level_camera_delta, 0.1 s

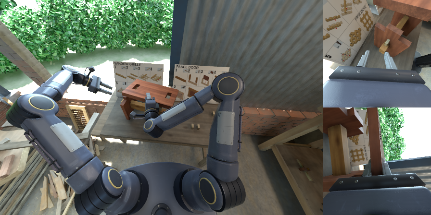R -77 449 436, -20 14 97, 9 -98 16, 24. L -345 497 543, 69 71 18, 25 0 -97, 44. Base. Camera 719, 0 78 62, 100 0 0

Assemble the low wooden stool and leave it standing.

R451508497514497493476 L501500500500500500500 B500500500
